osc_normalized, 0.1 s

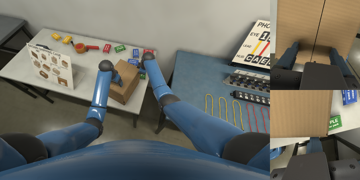R 669 -47 969, 25 14 -96, 94 -28 21, 0. L 559 135 998, 17 -8 -98, -44 -90 0, 79. Base. Head 0 61. Camera 93 0 1738, 48 0 -88, 0 -100 0

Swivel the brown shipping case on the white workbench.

[0.000, 0.000, 0.006, 0.000, 0.000, 0.000, 1.00, 0.000, 0.000, 0.000, 0.000, 0.000, 0.000, -0.70, 0.000, 0.000, 0.000, 0.000, 0.000]
